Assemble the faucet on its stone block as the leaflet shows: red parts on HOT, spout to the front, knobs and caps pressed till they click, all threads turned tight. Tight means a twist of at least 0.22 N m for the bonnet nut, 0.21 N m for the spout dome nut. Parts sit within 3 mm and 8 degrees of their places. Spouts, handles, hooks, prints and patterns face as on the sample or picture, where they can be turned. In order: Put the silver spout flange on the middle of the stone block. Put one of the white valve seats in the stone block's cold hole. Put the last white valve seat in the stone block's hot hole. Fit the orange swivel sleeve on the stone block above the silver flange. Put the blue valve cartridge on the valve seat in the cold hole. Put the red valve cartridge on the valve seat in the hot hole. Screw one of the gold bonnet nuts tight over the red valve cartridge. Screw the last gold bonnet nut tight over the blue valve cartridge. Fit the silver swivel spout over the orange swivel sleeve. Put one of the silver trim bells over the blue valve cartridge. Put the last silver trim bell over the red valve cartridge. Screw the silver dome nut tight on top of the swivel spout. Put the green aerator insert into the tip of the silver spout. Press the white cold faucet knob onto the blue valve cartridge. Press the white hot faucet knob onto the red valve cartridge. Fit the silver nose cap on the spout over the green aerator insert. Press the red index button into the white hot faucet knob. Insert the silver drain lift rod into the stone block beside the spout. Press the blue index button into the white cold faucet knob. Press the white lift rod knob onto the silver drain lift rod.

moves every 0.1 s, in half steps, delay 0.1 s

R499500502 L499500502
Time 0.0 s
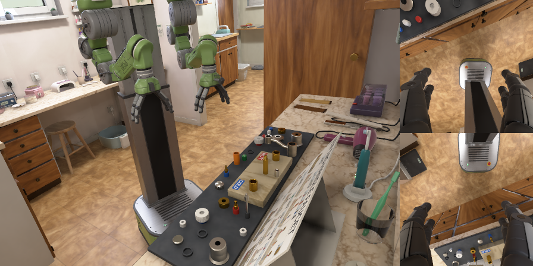C525 R442593495500600500584500554126t518426647i518574647m482574647r482426647e393558547 L502603532500600500416500446126t518574647i518426647m482426647r482574647e476562601

B503498503
B510493510
B520486519
B530479529
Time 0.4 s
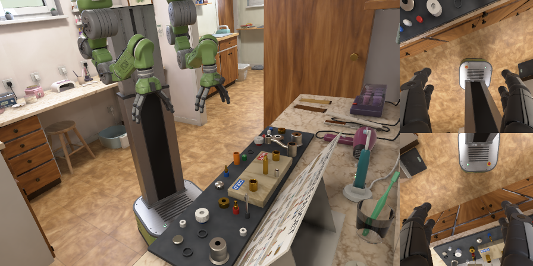C525 R443593493500600499583500556126t518426647i518574647m482574647r482426647e393558545 L503603532500600500417500444126t518574647i518426647m482426647r482574647e476562600

B539473537
R500504487 L500502487 B547468544
B552464549
B555463552
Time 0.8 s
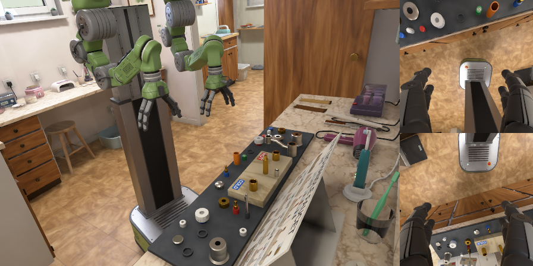C525 R454593474500600500576500564126t518426647i518574647m482574647r482426647e398558524 L508603519500600500424500435126t518574647i518426647m482426647r482574647e474562586

B556463553
B555464552
B552466549
B547469544
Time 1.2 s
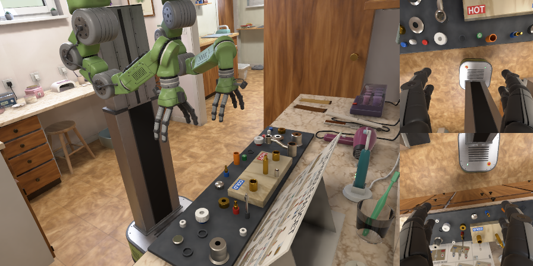C525 R471593452500600500566500575126t518426647i518574647m482574647r482426647e408558493 L519603504500600500434500424126t518574647i518426647m482426647r482574647e475562566

B540473538
B531478530
B521485521
B511492511
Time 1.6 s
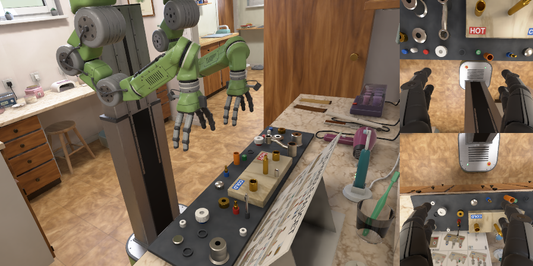C525 R486594438500600501558500582126t518426647i518574647m482574647r482426647e419558471 L527603495500600500443500418126t518574647i518426647m482426647r482574647e477562552

hold
hold
hold
hold
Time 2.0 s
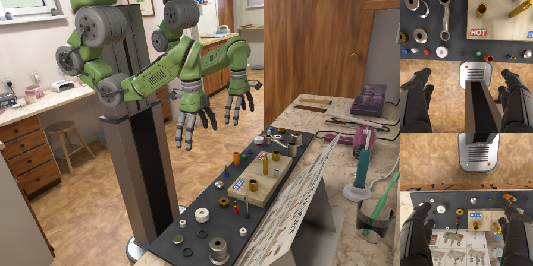C525 R487593438500600500557500582126t518426647i518574647m482574647r482426647e421558467 L528603496500600500443500417126t518574647i518426647m482426647r482574647e477562550

hold
hold
hold
hold
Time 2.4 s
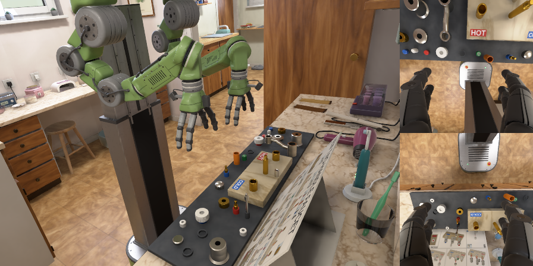C525 R487593437500600500557500582126t518426647i518574647m482574647r482426647e422558467 L528603495500600500443500418126t518574647i518426647m482426647r482574647e477562549

hold
R498506488 L500500504500488500500
R500518468 L506500503500474500500
R503532441 L512502505500456500500
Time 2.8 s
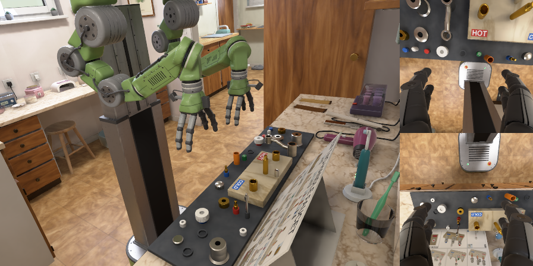C525 R487594436500600500557500582126t518426647i518574647m482574647r482426647e422559467 L528603496500600500448500414126t518574647i518426647m482426647r482574647e478562549

R505544421 L516502507500442500500
R505548412 L519502510500434500500
R504544417e530516471 L518502508500432500500
R503534436 L519502510500432500500e508504493
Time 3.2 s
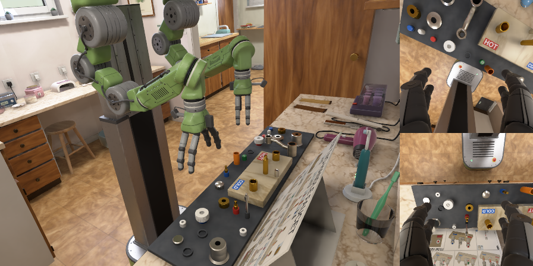C525 R488603420500600501557499582126t518426647i518574647m482574647r482426647e428564463 L532604497500600500487500401126t518574647i518426647m482426647r482574647e479564548

R500522459 L518502511500432500500e506498494
R498508480 L516502512500434500500e505498497
L515502510500434500500e507500496
L518502511502432499500e508500493
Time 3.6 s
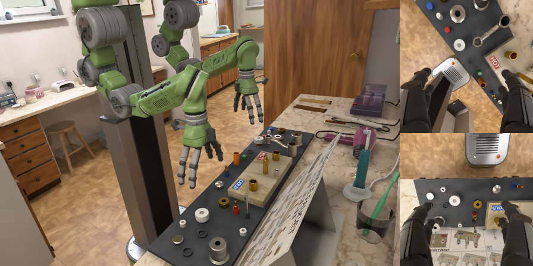C525 R488607412500600501557500582126t518426647i518574647m482574647r482426647e432566459 L536604498499600500530500405126t518574647i518426647m482426647r482574647e480565547

L519502510502432499500e509500495
L518502508500432500500e509502495
L517504509500432500500e507502496
R498500501 L518502511499432498500e507502496
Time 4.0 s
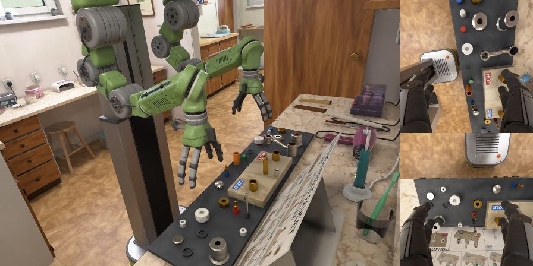C525 R488607412500600500557500582126t518426647i518574647m482574647r482426647e432566459 L540605500499600500576500435126t518574647i518426647m482426647r482574647e482565545

L518502511499432498500e507500496
Re500498500 L518502511500432500500e509502495
L517502509500432500500e510498494
L518502508500432500500e510500494
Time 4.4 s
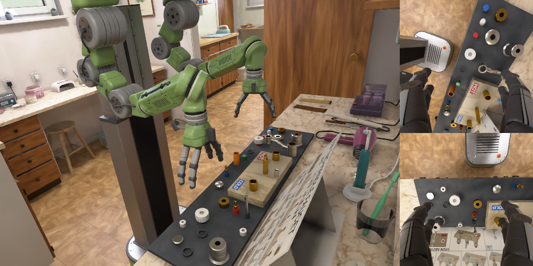C525 R488607412500600500557500582126t518426647i518574647m482574647r482426647e431566459 L544606502500600500598500479126t518574647i518426647m482426647r482574647e483565545

L519502510500432500500e509498495
L518502511500432500500e509500495
L517500509502432499500
L517502509502432499500
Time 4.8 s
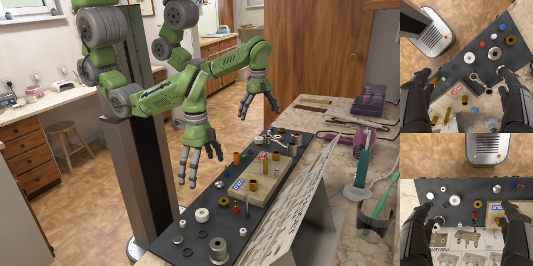C525 R488608412500600500557500582126t518426647i518574647m482574647r482426647e431566459 L548607504500600500596500528126t518574647i518426647m482426647r482574647e485565544

L517502509500432500500e511504496
L518502511499434498500
L517502509499438498500
L511502507500452500500e508502498
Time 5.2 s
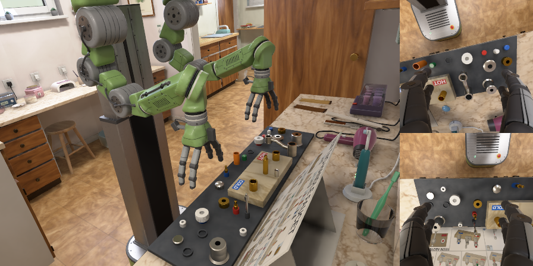C525 R488608412500600500557500582126t518426647i518574647m482574647r482426647e431565459 L552607506500600500572500569126t518574647i518426647m482426647r482574647e488566543

L507500505500468500500e506496499
Le502496499
L498500501500496500500
hold
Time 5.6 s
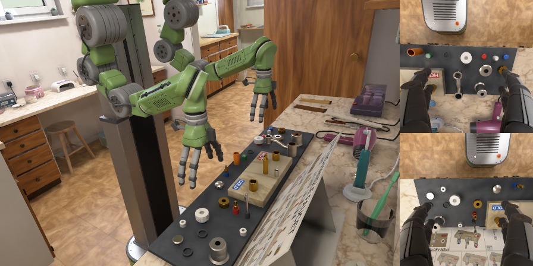C525 R488608412500600500557500582126t518426647i518574647m482574647r482426647e431565459 L554608506500600500557500582126t518574647i518426647m482426647r482574647e489567542

L498498501
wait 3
R497498502 L497498502
hold
hold
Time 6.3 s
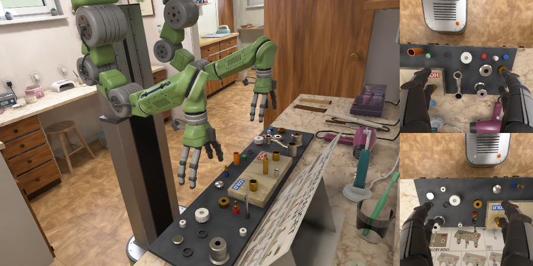C525 R488607412500600500557500582126t518426647i518574647m482574647r482426647e431565459 L554607506500600500557500582126t518574647i518426647m482426647r482574647e489566542

hold
hold
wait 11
R496502500500508500500t500505500i500495500m500495500r500505500 L506508506500506500500t500494500i500506500m500506500r500494500
R492506498500520500500t500511500i500489500m500489500r500511500 L514522513500514500500t500489500i500511500m500511500r500489500
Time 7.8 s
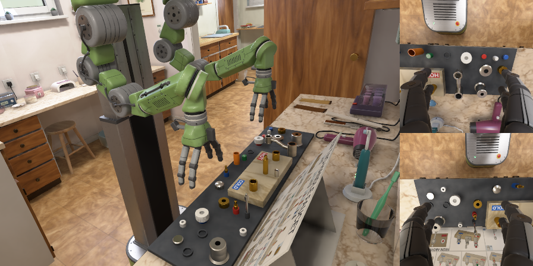C525 R488607412500600500557500582126t518426647i518574647m482574647r482426647e431565460 L553607507500600500557500582126t518574647i518426647m482426647r482574647e489566542

R486514492500538500500t500511500i500489500m500489500r500511500 L528542521500528500500t500489500i500512500m500512500r500488500
R481522488500554500500t500509499i500489499m500489499r500511499 L540560530499540498500t500491500i500511500m500511500r500489500
R476528486500566500500t500507500i500489500m500489500r500511500 L550574536499550498500t500493500i500511500m500511500r500489500
R475530484500572500500t500505500i500489500m500489500r500511500 L552580539499554498500t500495500i500511500m500511500r500489500
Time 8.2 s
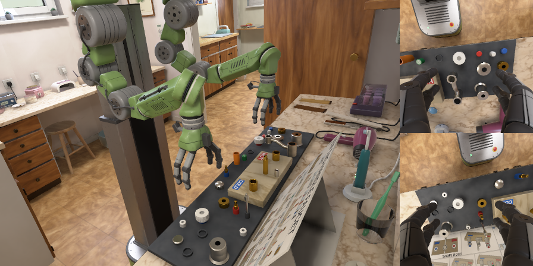C525 R486610410500600500575500566106t518439647i518561647m482561647r482439647e430568460 L559616510499600500571500570106t518561647i518439647m482439647r482561647e491569542

R474530483500576500500t500506500i500488500m500488500r500512500 L551580537501552497500t500495500i500511500m500511500r500489500
R472532484500576500500t500507500i500489500m500489500r500511500 L545576534501546497500t500494500i500511498m500511498r500489498
R472532484498574501500t500508500i500489500m500489500r500511500 L529558523499530498500t500492499i500511493m500511493r500489493
R472530484498574501500t500508500i500488500m500488500r500512500 L513540511499514498500t500491500i500512488m500512488r500488488
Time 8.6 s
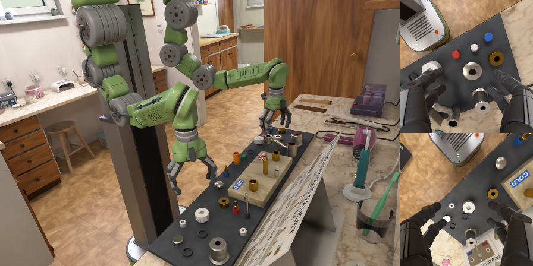C525 R481617407500600501598500518084t518447647i518547647m482547647r482453647e429574460 L570632518499600500591501541085t518554647i518453646m482453646r482547646e497574542

R471530482500576500500t500508500i500488500m500488500r500512500 L502520503501506497500t500491497i500511486m500511486r500489486
R471530482500576500500t500509500i500488500m500488500r500512500 Lt500491494i500504493m500504493r500496493
R472530484500576500500t500509500i500495500m500495500r500505500 Lt500491491i500502495m500502495r500498495
R472532484500576500500t500511500i500495500m500495500r500505500 Lt500493491
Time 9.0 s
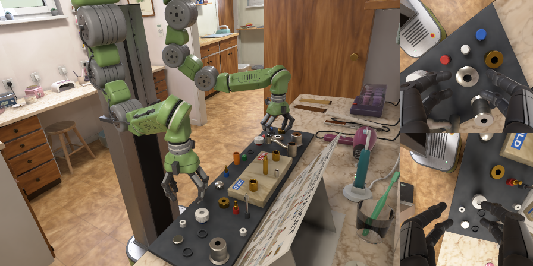C525 R475624403500600500593500464060t518457647i518533647m482533647r482467647e428580460 L571638519500600500594500534059t518542644i518467633m482467633r482533633e498575542

R472532484498576501500t500511500
R475530484498574501500t500510498i500482495m500482495r500518495 Lt500497495
R475528484500572500500t500501500i500499500m500499500r500501500 Lt500497495
R476526486500566500500t500504499i500496499m500496499r500504499 Lt500496500i500505499m500505499r500495499
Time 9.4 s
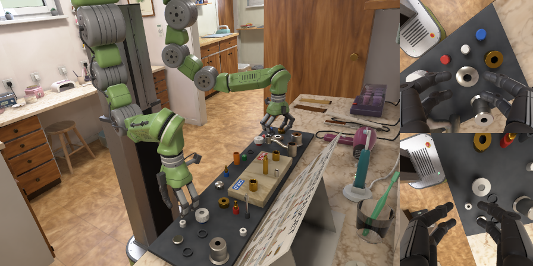C525 R470630399500600500561500421039t518470646i518526646m482526646r482474646e427584461 L572638519500600500594500534051t518535634i518468631m482468631r482532631e498575542

R482520489497550499500t500500501i500508502m500508502r500492502 Lt500501501i500501500m500501500r500499500
R487512494498532501500 Lt500499500i500501500m500501500r500499500
R494504497500516500500 Lt500500497i500498500m500498500r500502500
Li500498500m500498500r500502500
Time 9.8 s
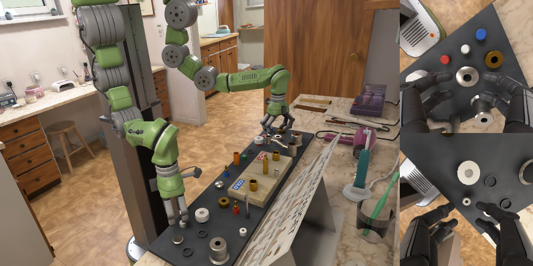C525 R466635397500600500528500404039t518472646i518527646m482527646r482473646e426586461 L571638519500600500594500534047t518533633i518470630m482470630r482530630e498575542

hold
hold
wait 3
L500506500
R498500501 L500514500
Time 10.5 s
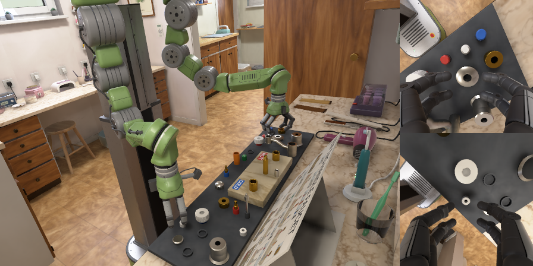C525 R466635396500600500525500403041t518471647i518528647m482528647r482472647e426586461 L571638519500600500594500534048t518532631i518468630m482468630r482532630e498575542

L500522500
L500526500
L500528500
L500528500
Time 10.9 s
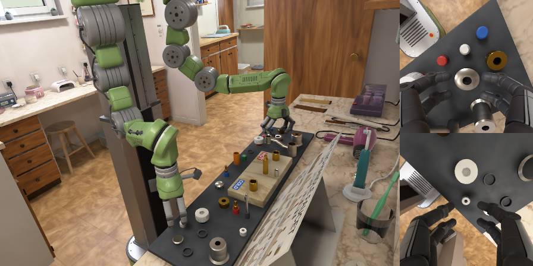C525 R466635396500600500526500403041t518471647i518528647m482528647r482472647e426586461 L572642519500600500594500534048t518532631i518468630m482468630r482532630e498576542

L500524500
L500520500
hold
hold
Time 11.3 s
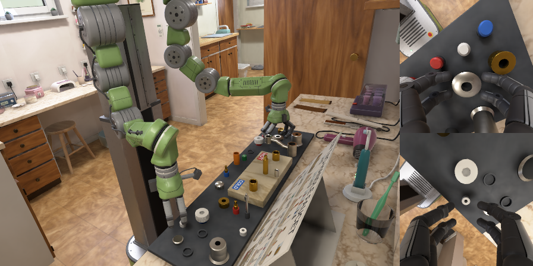C525 R466635396500600500526500403041t518471647i518528647m482528647r482472647e426586461 L572647519500600500594500534049t518532631i518468630m482468630r482532630e499577542

Li500500501m500500501r500500501
hold
Lt500498500i500503501m500503501r500497501
Lt500492500i500509500m500509500r500492500
Lt500489500i500512500m500512500r500488500
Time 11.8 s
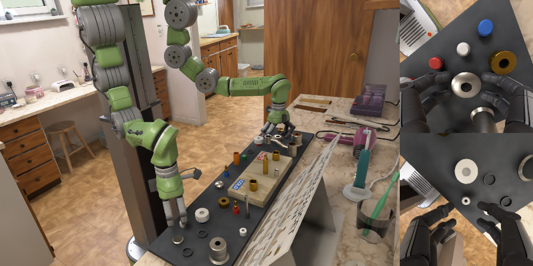C525 R466635396500600500526500403041t518471647i518528647m482528647r482472647e426586461 L572647519500600500594500534047t518531631i518468631m482469631r482531631e499577542

L498500501t500489500i500512500m500512500r500488500
Lt500500499i500500499m500501499r500499499
Lt500498497i500504497m500505497r500497497
Lt500496496i500507495m500508495r500494495
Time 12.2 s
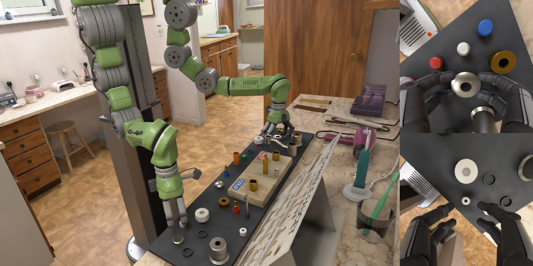C525 R466635396500600500526500403041t518471647i518528647m482528647r482472647e426586461 L572647519500600500594500534036t518526631i518474631m482474631r482525631e499577542

L499498503i500506497m500507497r500494497
hold
hold
hold
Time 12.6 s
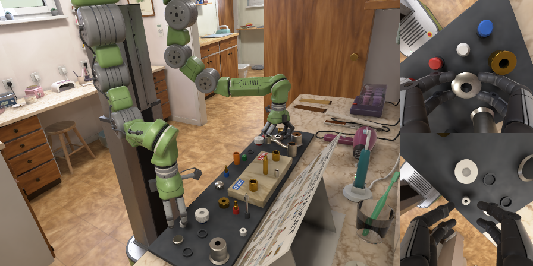C525 R466635396500600500526500403041t518471647i518528647m482528647r482472647e426586461 L572648519500600500594500534036t519526630i518474630m482474630r482526630e499577542

L498500501
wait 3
L498486501
L499468498
L498440497
L494418490
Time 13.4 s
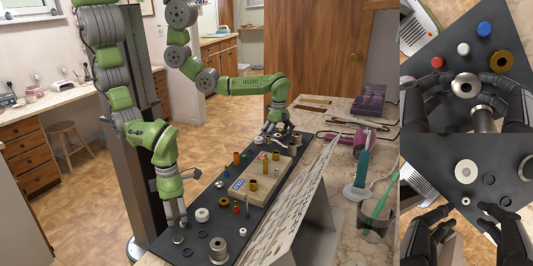C525 R466635396500600500526500403041t518471647i518528647m482528647r482472647e426586461 L572645519500600500594500534036t519526630i518474630m482474630r482526630e499577542

L486410467500498500500
L473418441
L464438417500496500500
L458462402
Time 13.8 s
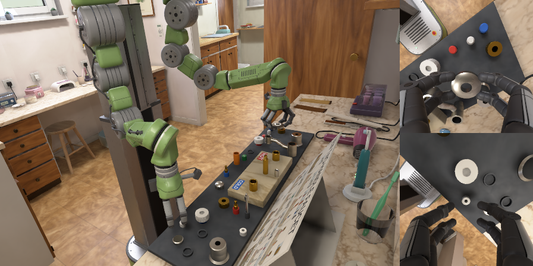C525 R466635397500600500526500403041t518471647i518528647m482528647r482472647e426586461 L570628512501600500594499535036t519526630i518474630m482474630r482526630e498573540

L454476395499496503500
L454480395
L454482395498496501500
L454482395
